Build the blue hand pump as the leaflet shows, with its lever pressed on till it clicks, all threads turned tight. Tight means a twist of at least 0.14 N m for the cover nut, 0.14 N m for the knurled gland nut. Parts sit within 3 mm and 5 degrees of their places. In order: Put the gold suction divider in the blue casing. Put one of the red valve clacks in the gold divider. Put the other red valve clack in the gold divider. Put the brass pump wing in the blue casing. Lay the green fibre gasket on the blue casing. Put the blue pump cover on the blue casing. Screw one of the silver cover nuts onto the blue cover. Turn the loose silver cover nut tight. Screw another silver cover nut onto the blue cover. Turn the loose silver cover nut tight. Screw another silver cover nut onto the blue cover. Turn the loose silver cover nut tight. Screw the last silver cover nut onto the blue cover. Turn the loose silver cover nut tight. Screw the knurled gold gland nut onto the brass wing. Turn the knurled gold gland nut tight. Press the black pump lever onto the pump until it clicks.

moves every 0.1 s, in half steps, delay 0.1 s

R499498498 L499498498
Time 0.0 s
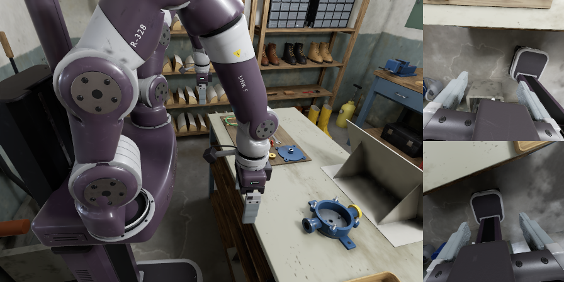C534 R524607346499600500506500400094e489491335 L493606501500600500507500400094e472498458

B501501502
B502502507
R499500498 L499498498 B504504515
B507507522
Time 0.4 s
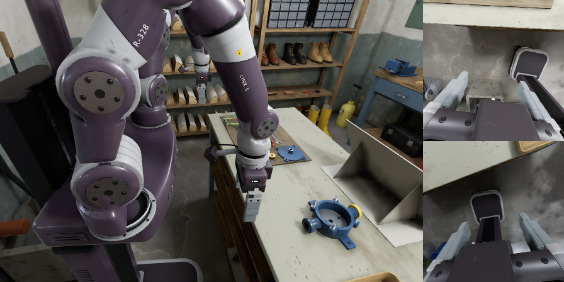C534 R525607348499600500507500400094e489491336 L492605502500600500508500400094e472499458

B510510530
B512512537
B514514544
B515516550
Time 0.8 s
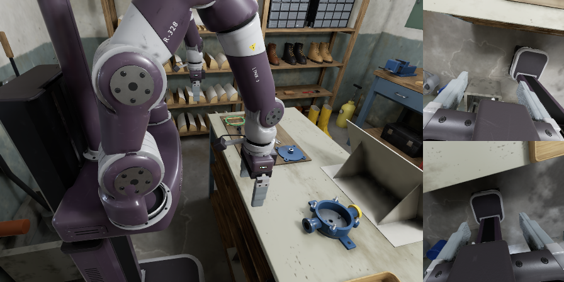C534 R530607358499600500515500401094e496492344 L485605509500600500516500401094e468498465

B517519557
B519521563
B521522568
B522523572
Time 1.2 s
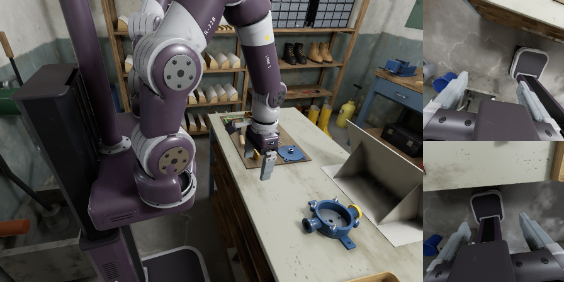C534 R538607384499600500533500406094e506492361 L466605524500600500534500406094e459498476

B522525576
B523527580
B525528583
B526528585
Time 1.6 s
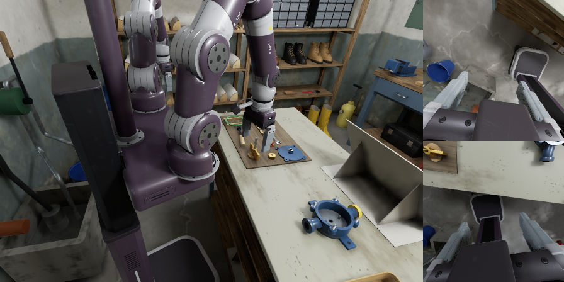C534 R541607417499600500553500415094e515492386 L440605537500600500554500416094e445498488

B526529587
B525529587
B526529588
B526529587
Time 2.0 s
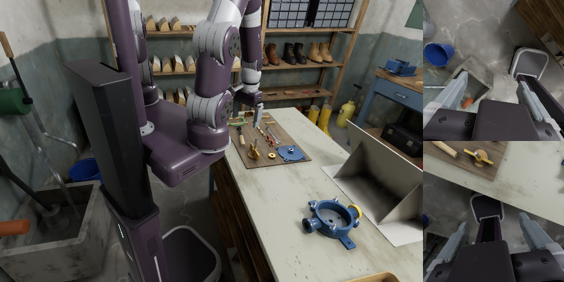C534 R536607454499600499573500431094e518492417 L409606545500600500573500432094e425498499

B525529586
B524528584
B524527582
B524526579
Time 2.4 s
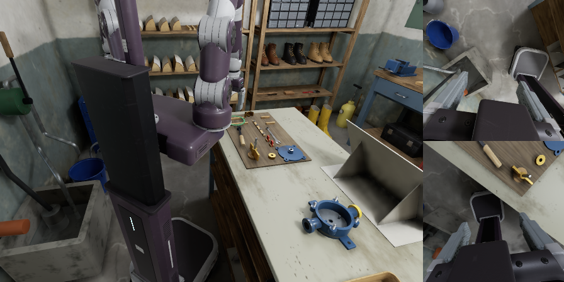C534 R522607488500600499587500451094e514492448 L376606545501600500588499452094e403498503

B522525574
B521523570
B520521565
B518519560
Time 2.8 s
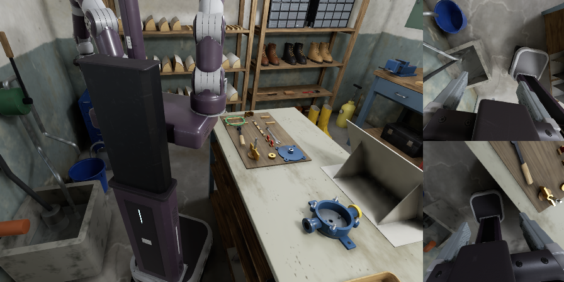C534 R504607513500600499596500471094e504491473 L349606538501600500596499472094e384498503

B516518554
B515516548
B513513541
B510510534
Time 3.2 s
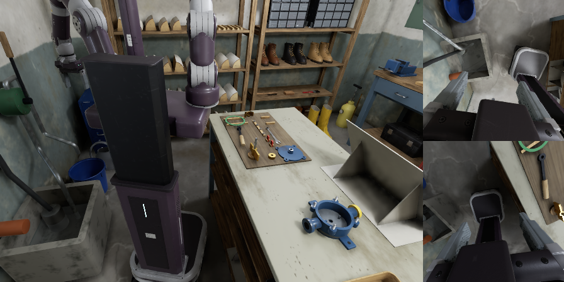C534 R488607528500600499599500486094e493491490 L331606529501600500599499487094e370498500

B508508527
B506506519
B504504511
B502499504
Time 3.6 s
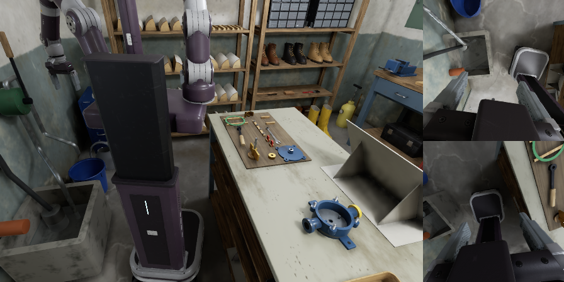C534 R480607535500600499600500493094e487491498 L323606524501600500600500494094e363498498

B504488501
B508475500
B511466500
B510467500
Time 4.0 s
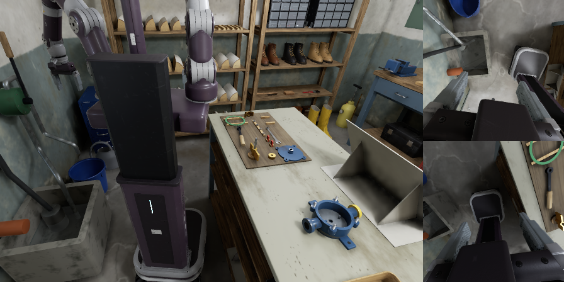C534 R485607536500600499600500493094e491492500 L328606525501600500600499494094e368498499

B506479500
hold
hold
hold
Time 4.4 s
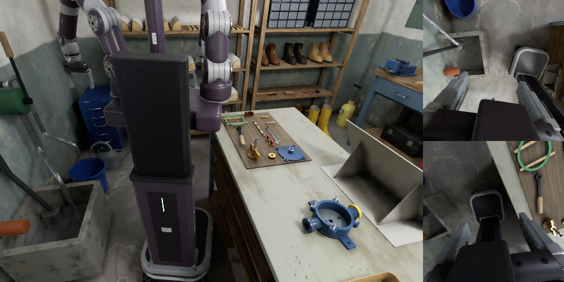C534 R495608539499600499600501493094e501491502 L338605528500600500600500494094e377498501

hold
hold
hold
hold
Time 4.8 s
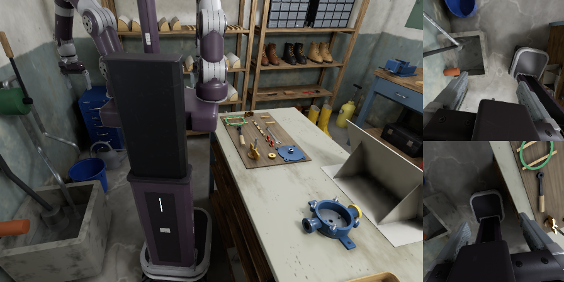C534 R493607538500600499600500493094e500492502 L337605527500600500600500494094e377498501

hold
hold
R501504497 L501504497
R503518498e501518502 L503516498e500518500
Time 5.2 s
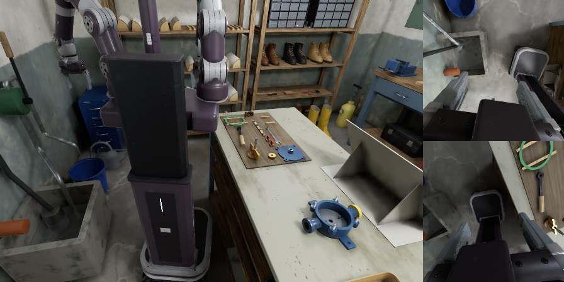C534 R493607538500600499600500493094e500492502 L336606527500600500600500494094e376498501

R504532500e502534499 L504530500e502534499
R503538498e501542495 L504536500e503542498
R502530499e501532497 L502528499e502532499
Re499516498
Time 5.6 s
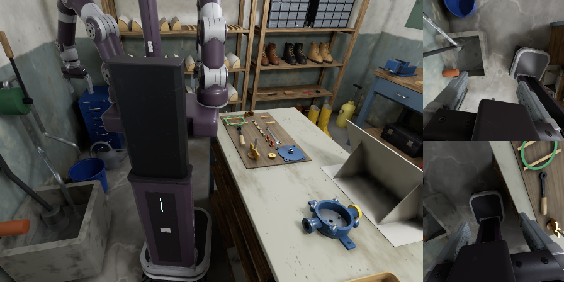C534 R493614538500600499600500493094e500497502 L337612528500600500600500494094e376504501

hold
hold
hold
hold
R521508511500508500460
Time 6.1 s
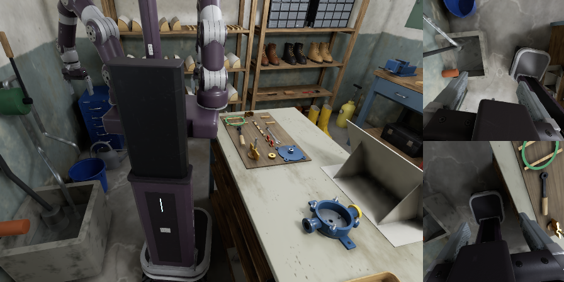C534 R493615538500600499600500493094e500499502 L337613527500600500600500494094e377506501

R540518525500516500460
R565530543500526500460
R584538555500534500466
R596544564502540499500
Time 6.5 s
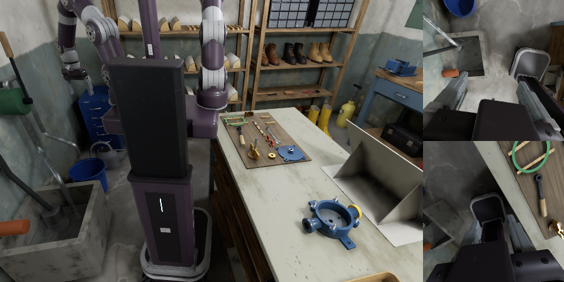C534 R503620545499600499598500479036e504502508 L336613527501600500600500494094e377506501

R600546566502540499500
R600546566502542499500
R600544566503542498500
R601544565502542496500
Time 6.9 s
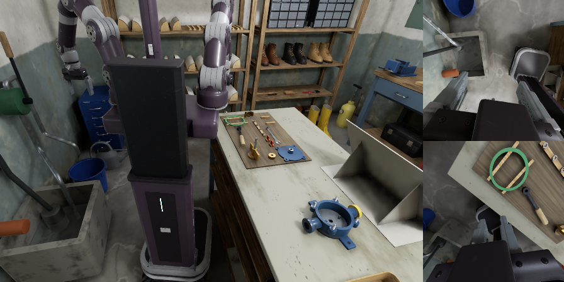C534 R522629559498600499588501452026e515512521 L337613528500600500600500494094e377506501

R601546565502542496500
R600546566502542496500
R600546566503542498500
R600546566502540499500
